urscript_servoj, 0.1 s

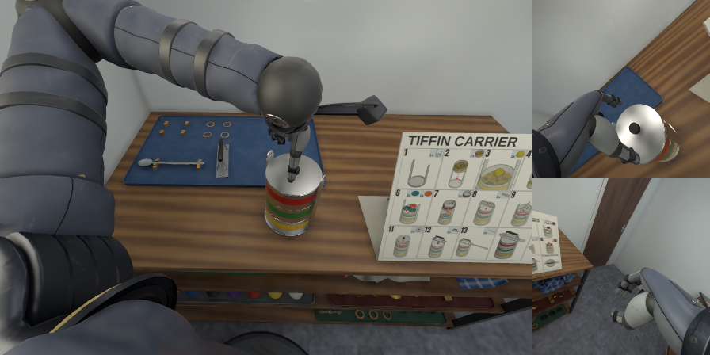R joints -43 48 113 129 86 -101 21, 208 -550 323, 35 -1 -94, 80 -52 30, 26, tips 15 26 124, 24 67 125, 6 67 125, -10 40 66, -21 39 59. L joints 118 44 -102 133 73 -94 108, 445 162 221, 2 1 -100, -93 -38 -2, 96, tips 15 10 123, 23 -102 126, 6 -105 125, -10 -40 66, -21 -39 60. Torso joints 624. Head 30 49. Camera 118 38 543, 57 33 -75, 50 -87 0
servoj([-0.7434, 0.8423, 1.9764, 2.2489, 1.4968, -1.7667, 0.3707]) # right
rq_move(186) # right
set_thumb([0.015, 0.026, 0.124]) # right
set_index([0.024, 0.067, 0.125]) # right
set_middle([0.006, 0.067, 0.125]) # right
set_ring([-0.010, 0.040, 0.066]) # right
set_little([-0.021, 0.039, 0.059]) # right
servoj([2.0586, 0.7721, -1.7856, 2.3192, 1.2771, -1.6472, 1.8928]) # left
rq_move(0) # left
set_thumb([0.015, 0.010, 0.123]) # left
set_index([0.023, -0.102, 0.126]) # left
set_middle([0.006, -0.105, 0.125]) # left
set_ring([-0.010, -0.040, 0.066]) # left
set_little([-0.021, -0.039, 0.060]) # left
set_torso([0.624])
set_head([0.5199, 0.8487])

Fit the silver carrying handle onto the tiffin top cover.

servoj([-0.7436, 0.8431, 1.9787, 2.2509, 1.4981, -1.7683, 0.3728]) # right
set_thumb([0.015, 0.025, 0.124]) # right
set_index([0.024, 0.066, 0.125]) # right
set_middle([0.006, 0.067, 0.126]) # right
servoj([2.0791, 0.8602, -1.7680, 2.3212, 1.2808, -1.6055, 1.7464]) # left
rq_move(63) # left
set_thumb([0.015, -0.006, 0.125]) # left
set_index([0.023, -0.093, 0.125]) # left
set_middle([0.006, -0.093, 0.125]) # left
set_ring([-0.010, -0.040, 0.065]) # left
